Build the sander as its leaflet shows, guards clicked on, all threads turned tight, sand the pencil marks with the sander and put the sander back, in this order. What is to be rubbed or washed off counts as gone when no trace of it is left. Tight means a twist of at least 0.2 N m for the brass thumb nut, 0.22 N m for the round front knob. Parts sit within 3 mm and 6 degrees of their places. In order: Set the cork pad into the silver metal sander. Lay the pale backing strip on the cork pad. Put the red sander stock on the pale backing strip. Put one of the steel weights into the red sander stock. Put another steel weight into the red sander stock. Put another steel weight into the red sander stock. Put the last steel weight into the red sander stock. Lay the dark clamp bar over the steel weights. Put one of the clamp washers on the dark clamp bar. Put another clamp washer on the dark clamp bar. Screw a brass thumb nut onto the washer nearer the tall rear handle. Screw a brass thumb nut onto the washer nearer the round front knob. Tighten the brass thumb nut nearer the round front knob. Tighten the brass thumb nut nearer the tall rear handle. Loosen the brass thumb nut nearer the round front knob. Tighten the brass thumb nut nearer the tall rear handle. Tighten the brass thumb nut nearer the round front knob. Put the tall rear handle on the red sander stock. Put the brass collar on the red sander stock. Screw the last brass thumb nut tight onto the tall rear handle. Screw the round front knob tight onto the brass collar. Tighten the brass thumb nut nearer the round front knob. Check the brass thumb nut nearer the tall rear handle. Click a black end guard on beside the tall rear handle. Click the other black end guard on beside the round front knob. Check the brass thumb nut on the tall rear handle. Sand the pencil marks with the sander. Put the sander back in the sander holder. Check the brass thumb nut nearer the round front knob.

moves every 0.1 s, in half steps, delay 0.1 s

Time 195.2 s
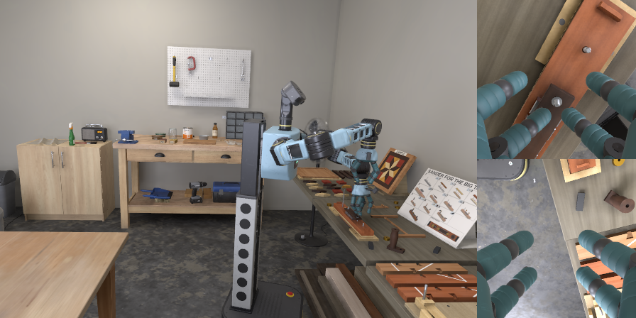C512 R642594593499600500595501469031t519476631i519524631m481524631r481476631e580549550 L656639634509599487417500445048t519532631i519468631m481487631r481513631e646587717

R606648546499600496500t500504499i500493498m500493498r500507498e596528548 L493410564502502501500
R606648546499600496500t500511497i500484495m500485495r500515495e601538558 L492388584503500503500
R606648546499600496500t500503500i500495499m500495499r500505499e601546568 L493372598505500503500
R606648546499600496500t500498501i500504501m500503501r500497501 L493362605505500505500
R604642544499596496500 L492360611507500504500e501430580
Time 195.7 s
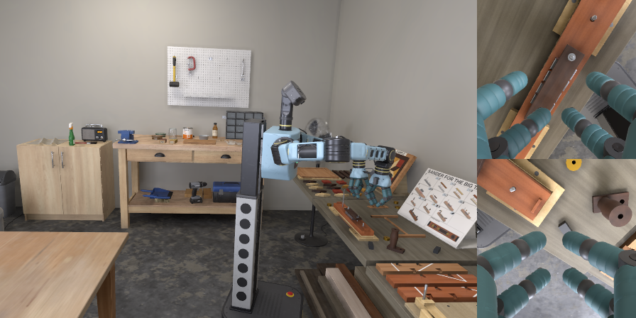C512 R663623601498600500554501416016t519482630i519515629m481515629r481485629e600555562 L655617649507599488416500445048t519532631i519468631m481487631r481513631e648579730

R594634541499588494500m500506502r500494502 L493360613507500504500
R576608533499572494500i500503501 L496362616507500504500
R556580525499554494500 L499366620507500504500e471380592
R532546515501534494500 L502368623510500506500e458370597
L505372627510500506500e444374598
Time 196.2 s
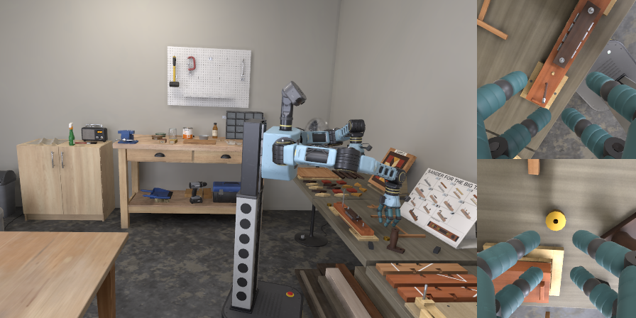C512 R678644607499600500510500400026t519479631i519521631m481521631r481479631e612567576 L656591672506600492416501445048t519532631i519468631m481487631r481512631e644561748

R505508503 L507374630508500506500e437400586
R500502500500502498500 L510380633508500506500e429414579
R500500500 L514392639508500508500e426428574
L516414640508500508500e428448567
L513472618508500506500e443484561
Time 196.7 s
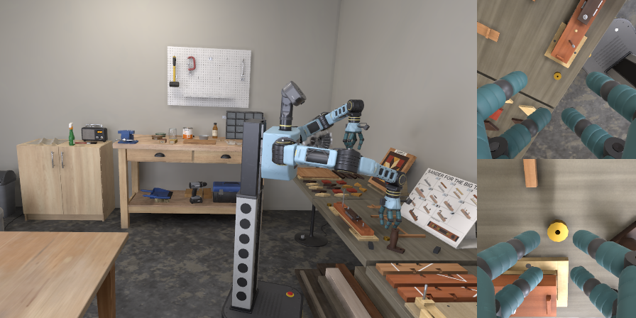C512 R679645608500600500507500400026t519479631i519521631m481521631r481479631e612567577 L658569698502600497416500445048t519532631i519468631m481487631r481512631e631544765

L509532588e460516553
L504564550
L502564524
L498542507
L496522501
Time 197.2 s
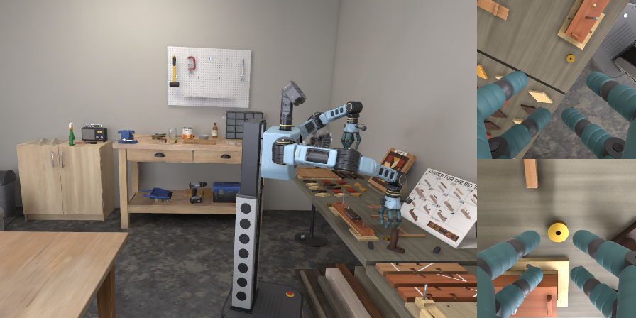C512 R679645608500600500507500400026t519479631i519521631m481521631r481479631e612567577 L660577710500600499416499445048t519532631i519468631m481487631r481512631e625548773

hold
hold
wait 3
L497498497
R497498497 L497498495
hold
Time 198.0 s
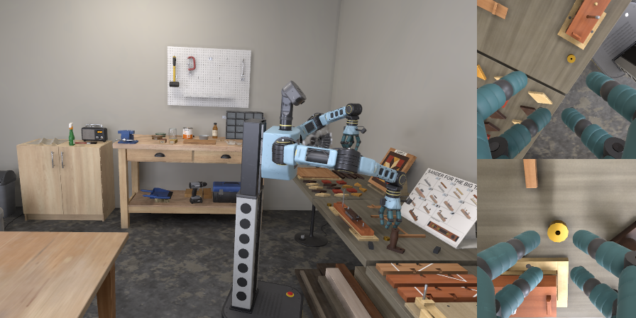C512 R679645608500600500507500400026t519479631i519521631m481521631r481479631e612567577 L660578710500600499416500445048t519532631i519468631m481487631r481512631e625548773

hold
hold
hold
R498522499
R498544499
R498560499
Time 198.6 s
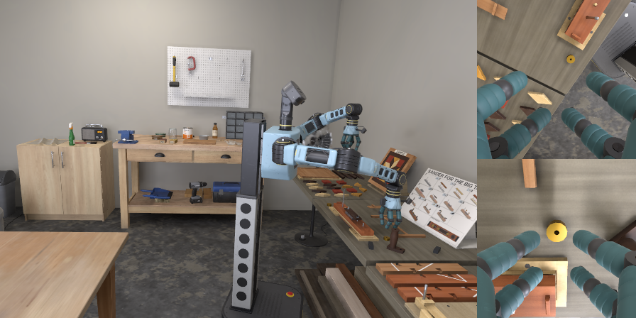C512 R679646607500600500507500400026t519479631i519521631m481521631r481479631e613569577 L660578709500600499416500445048t519532631i519468631m481487631r481513631e625548773

R498562499 L498500499
R498556499
R498548499
R498532499
hold
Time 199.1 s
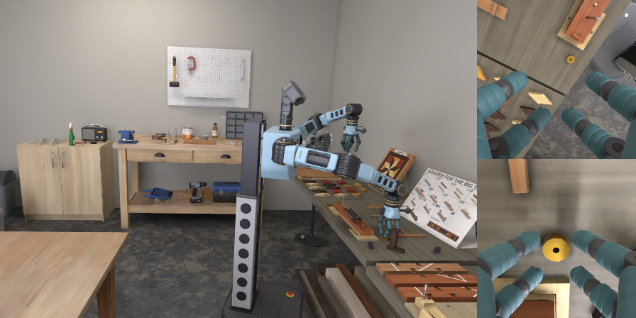C512 R679658607500600500507500400026t519479631i519521631m481521631r481479631e613575579 L660578709500600499416500445048t519532631i519468631m481487631r481512631e625548773

hold
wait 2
R498500500
R498502500
R496506501
R496508501
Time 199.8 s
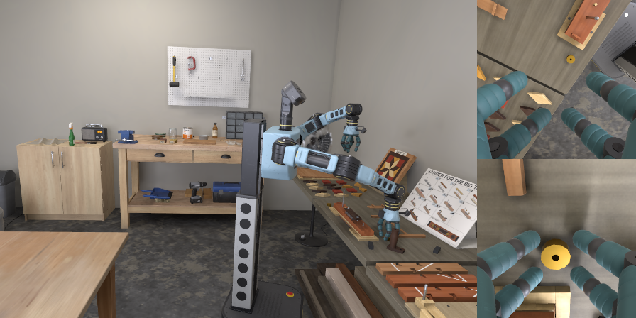C512 R679660607500600500507500400026t519479631i519521631m481521631r481479631e614575580 L660578709500600499416500445048t519532631i519468631m481487631r481513631e625548773

R496508499
R498508499
R498508499
R498498499
Rm500501500
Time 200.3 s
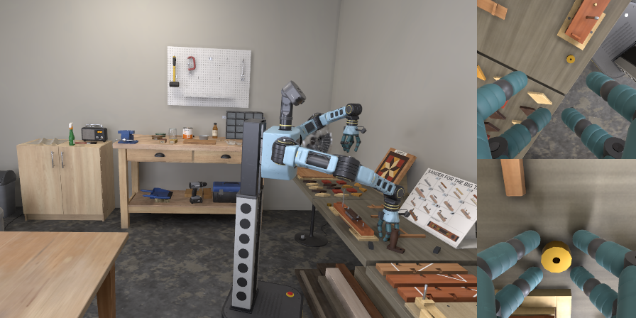C512 R679661607500600500507500400026t519479631i519521631m481521631r481479631e614576580 L659578709500600499416500445048t519532631i519468631m481487631r481513631e625548773

hold
hold
hold
hold
R498500500
R498504500
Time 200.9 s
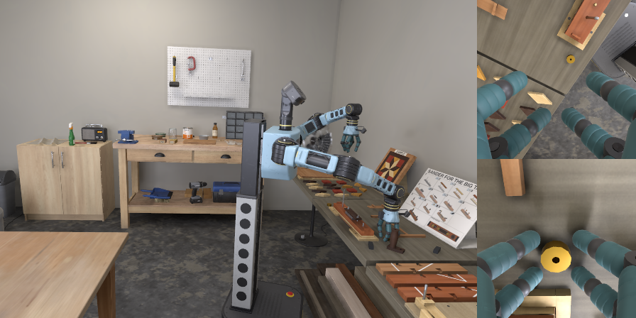C512 R679661607500600500507500400026t519479631i519521631m481521631r481479631e614576580 L660578709500600499416500445048t519532631i519468631m481487631r481512631e625548773

R498506500500502500500
R498498499500500500500
hold
Rm500499500
hold
hold
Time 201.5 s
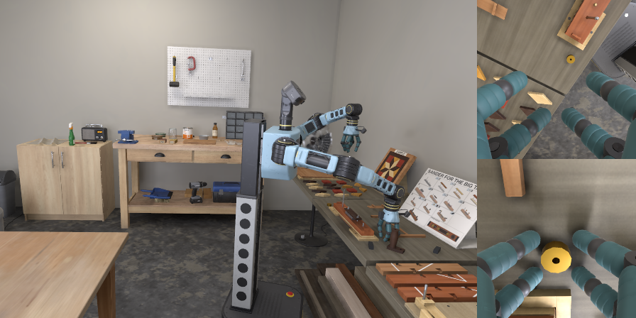C512 R679661607500600500507500400026t519479631i519521631m481521631r481479631e614576580 L660578709500600499416500445048t519532631i519468631m481487631r481512631e625548773

hold
Rt500501500i500499500m500499500r500501500
Rt500505500i500495500m500495500r500505500
R498498500
Rt500505500i500495500m500495500r500505500
Rt500505500i500495500m500495500r500505500
Rt500505500i500495500m500495500r500505500
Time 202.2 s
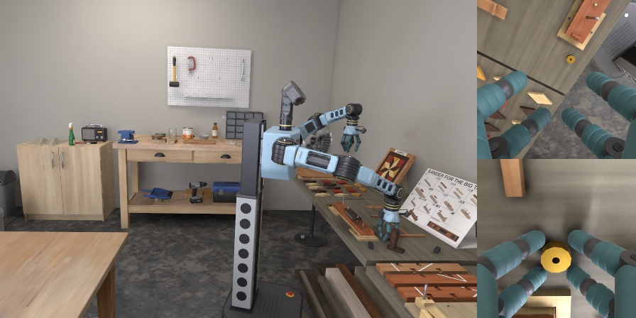C512 R679660607500600500507500400016t519484631i519516631m481516631r481484631e614576580 L660578709500600499416500445048t519532631i519468631m481487631r481513631e625548773

Rt500505500i500495500m500495500r500505500
Rt500505500i500495500m500495500r500505500
Rt500505500i500495500m500495500r500505500
Rt500505500i500495500m500495500r500505500
Rt500505500i500495500m500495500r500505500
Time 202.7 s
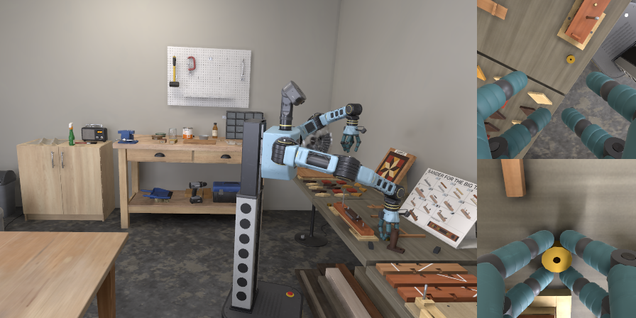C512 R679660607500600500507500400001t519492631i519509631m481509631r481491631e614576580 L660578709500600499416500445048t519532631i519468631m481487631r481513631e625548773

Rt500501499i500499499m500499499r500502499
Rt500505498i500493497m500493497r500507497
Rt500508496i500487494m500488494r500512494
Rt500510496i500485494m500486494r500514494
hold
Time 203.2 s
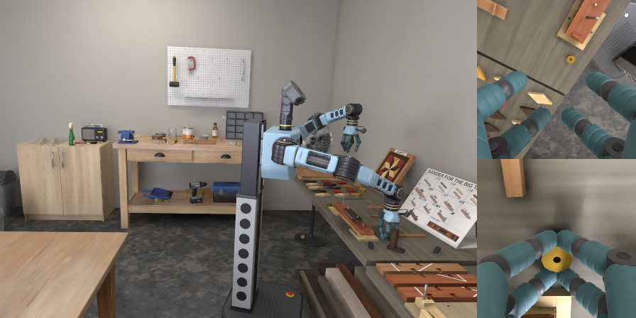C512 R679660607500600500507500400000t519495630i519506631m481506630r481494630e614576580 L660578709500600499416500445048t519532631i519468631m481487631r481513631e625548773

Rt500506497i500490495
Ri500491495r500509495
R496496499t499505498m500491496r500509496
R496488499i500492496m500492496r500508496
R498478499t499504499i500493497m500494497r500507497
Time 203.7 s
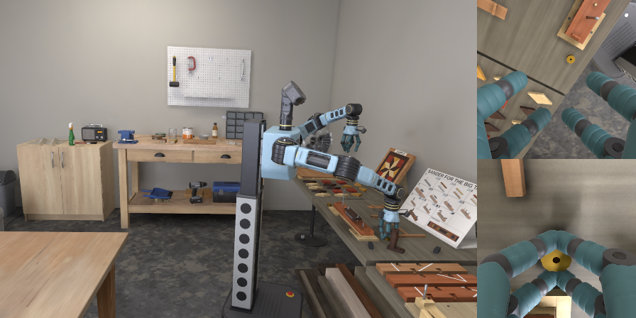C512 R679660607500600500507500400000t519497630i519503630m481503630r481497630e614576580 L660578709500600499416500445048t519532631i519468631m481487631r481512631e625548773

R498466500
R495458505500496500500m500493497
R488460519500478500500
R477464541500456500500m500494497r500506497
R466464564500430500500i500494497
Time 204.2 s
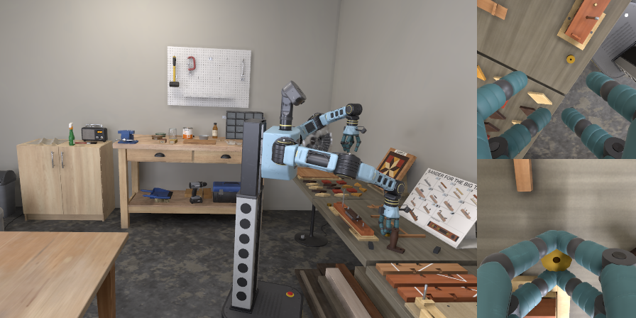C512 R678654609500600500512500401000t519497630i519504630m481503630r481497630e613572578 L660578709500600499416500445048t519532631i519468631m481487631r481513631e625548773

R457460585500410500500
R452456596500396500500t500505498i500492497m500492497r500508497
R449456601500388500500i500490496m500491496r500509496
R449456603500386500500
R450458605500386502500t499503498i500494497m500494497r500506497
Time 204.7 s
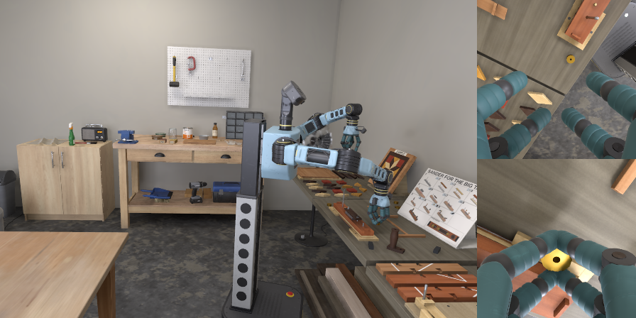C512 R670646626501600499569499428000t519497631i519504631m481503630r481497631e614567580 L660578709500600499416500445048t519532631i519468631m481487631r481512631e625548773

R450460605500386502500t499503499i500495498m500495498r500505498
R450460607500386502500t499504498i500494497r500506497e517482545
R450462607500386502500t499504498i500492497m500493497r500508497e519484553
R452464605500386500500t499503499i500495498m500495498r500505498e518484555
R455468600502392500500i500494497m500494497r500506497
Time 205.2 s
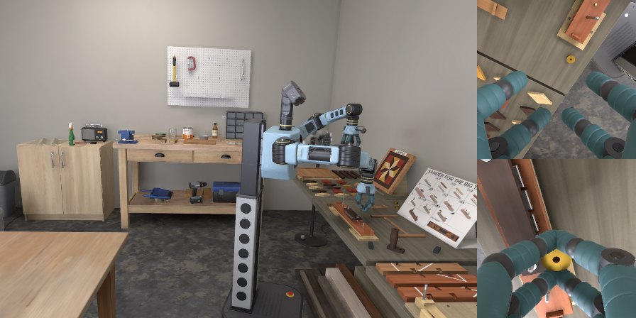C512 R661638647501600499600499498000t519497630i519503631m481503631r481497631e618563589 L660578709500600499416500445048t519532631i519468631m481487631r481512631e625548773

R458474589502402500500i500495498m500495498r500505498
R466484570500424502500t500502499i500497498m500497498r500503498
R475494547500446502500t500501499i500497499m500497499r500503499
R486500526
Rt499502499i500495498m500495498r500505498
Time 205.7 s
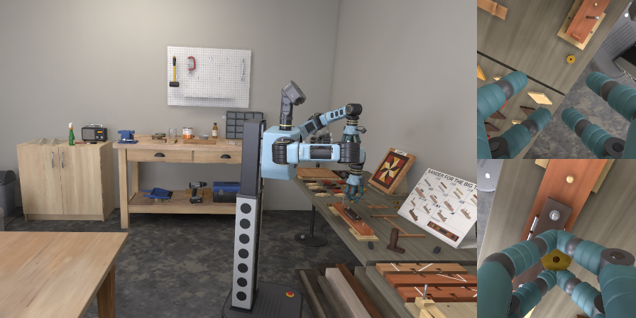C512 R655635662500600500585500552000t519497631i519504631m481503631r481497631e620563597 L660578709500600499416500445048t519532631i519468631m481487631r481512631e625548773

Rt499503498i500494497r500506497
Rt499503499
hold
Rt499504498i500493496m500493496r500507496
R491510506t499503498i500495497m500494497r500506497
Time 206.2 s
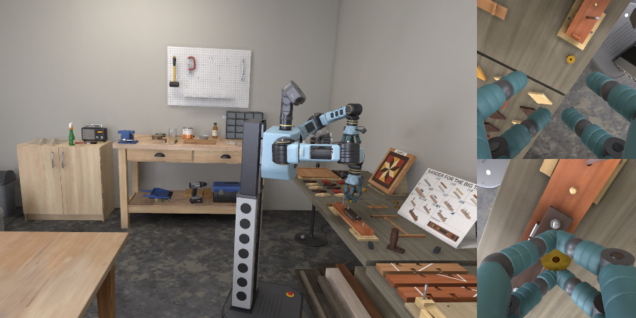C512 R654635663500600500583500555000t519497631i519503631m481503631r481497631e620563597 L660578709500600499416500445048t519532631i519468631m481487631r481513631e625548773

R485526516500498498500
R484538518t500506497i500490495m500490495r500510495
R487538514t500507497i500488495m500488494r500512494
R491530506i500490495m500490495r500511495
Rt499504499i500493497m500493497r500507497
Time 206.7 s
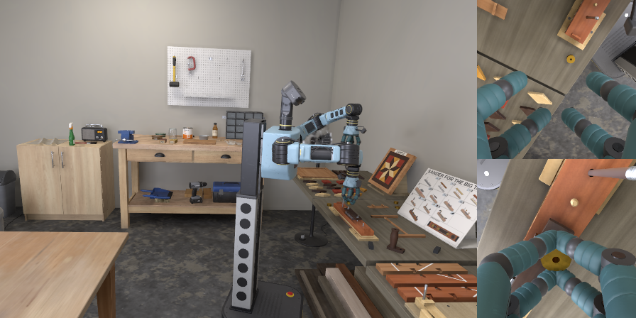C512 R652641666501600500583500556000t519497630i519503631m481503631r481497631e620566599 L660578709500600499416500445048t519532631i519468631m481487631r481512631e625548773

Ri500494497m500494497
Rt499502499i500495498m500496498r500505498
Ri500497499m500497499r500503499
hold
R498500499i500496498m500496498r500504498
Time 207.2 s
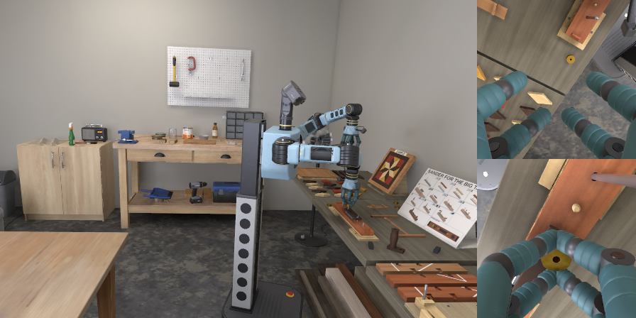C512 R652642666501600500583500556000t519497630i519503631m481503631r481497631e620566600 L660578709500600499416500445048t519532631i519468631m481487631r481512631e625548773

R498504499
R498508499500500502500
R498510500t499503499i500495498m500495498r500505498
R498512499i500494497m500494497r500506497
R498512499
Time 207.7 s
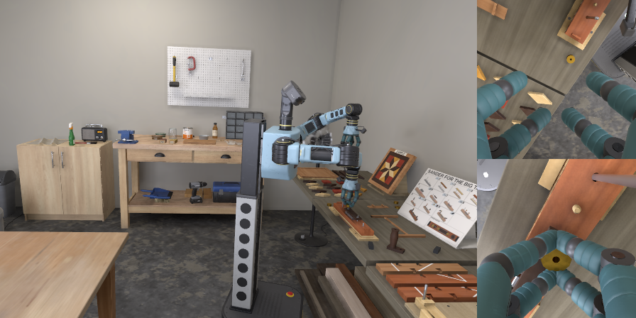C512 R652644666500600500583500556000t519497631i519503631m481503631r481497631e620568600 L660578709500600499416500445048t519532631i519468631m481487631r481512631e625548773

R498512499i500495498m500495498r500505498
hold
Rr500506497
R498498499
Rr500505498
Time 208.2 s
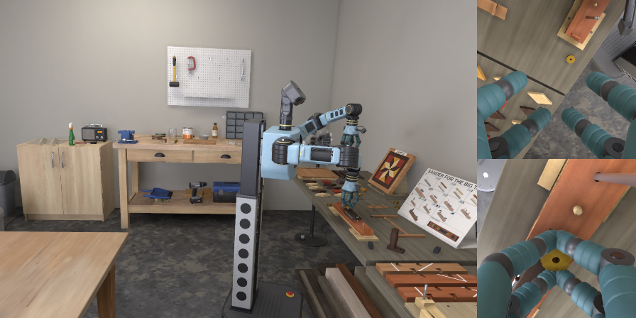C512 R652645666500600500583500556000t519497631i519503631m481503631r481497631e620568600 L659578709500600499416500445048t519532631i519468631m481487631r481512631e625548773

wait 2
Rt500503499m500496498
Rt500502499i500496498r500504498
R498500500m500497498
R498504500i500497498
R496506501500500498500t499503499i500495498m500495498r500505498
Rt499504498i500494497r500506497
R498498499500500500500i500493497m500493497r500508497
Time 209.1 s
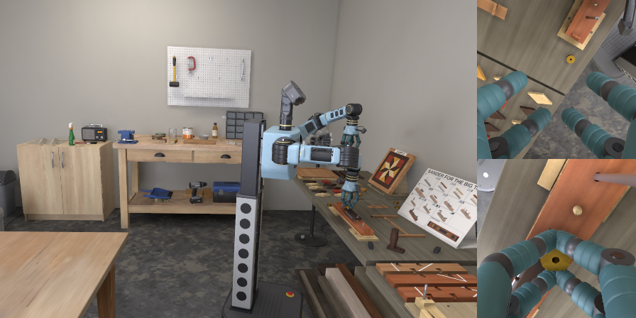C512 R652645666500600500583500556000t519497631i519503630m481503630r481497631e620568600 L659578709500600499416500445048t519532631i519468631m481487631r481512631e625548773

Ri500494497m500495497r500506497
Ri500493497m500493497r500507497
hold
Rt499505497i500492496m500492496r500509496
Rt499505498i500493497m500493497r500508497
R498500500500510500500t499503499i500495498m500495498r500505498
R498500500502546500500t500504499r500506497
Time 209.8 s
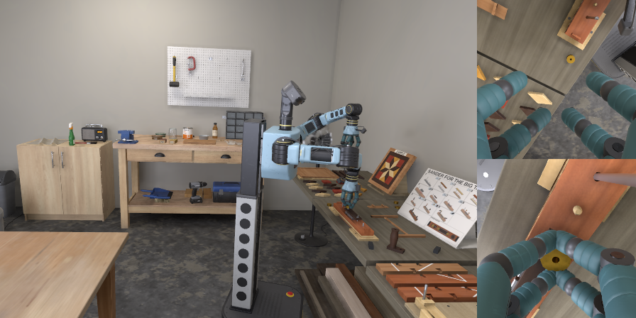C512 R652645666500600500583500556000t519497631i519503631m481503630r481497631e620568600 L660578709500600499416500445048t519532631i519468631m481487631r481513631e625548773

R498500500502588500500t500503499i500496498m500496498r500504498
R496500499500620500500t500503499i500498499m500498499r500503499
R496500501500634500500t499508496i500491495m500490495r500510495
R496500501500640500500t499509496i500489495m500489495r500511495
R498500500500640500500i500488494m500487494r500512494
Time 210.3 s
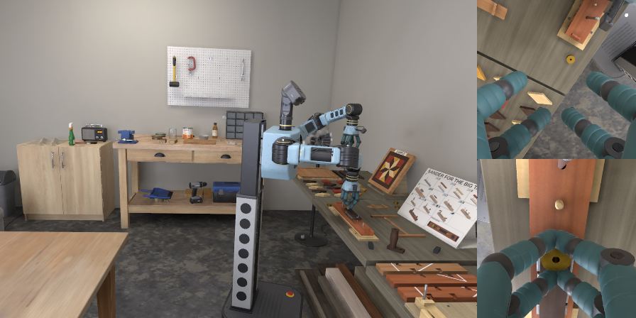C512 R652645666500600500600500495000t519496631i519503631m481504631r481498630e620568600 L660578709500600499416500445048t519532631i519468631m481487631r481513631e625548773

R498500500500642500500t499509496
R498500500500642500500m500486493
R498500500500642498500t499501499i500498499m500498498r500500499
R498500500500640498500t500510495i500487493m500486492r500512493
R498498500500640500500m500486493r500512494
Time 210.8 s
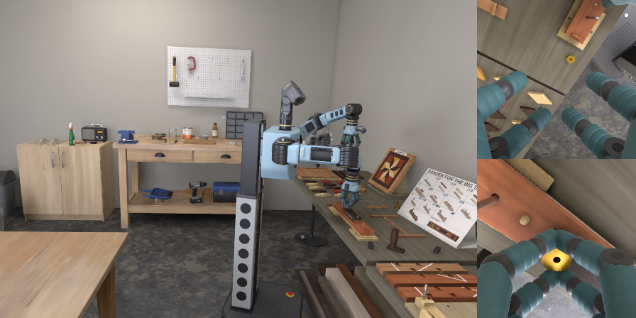C512 R652645666500600500552500415000t519496631i519503631m481504631r481498630e620568600 L660578709500600499416500445048t519532631i519468631m481487631r481513631e625548773

R498498500502640500500
R498500500502642500500t499509496
R498500499500642500500r500511494
R498500499500642500500t499501499i500496499m500495498r500501499
R498500499500640500500t499501499i500497499m500496498
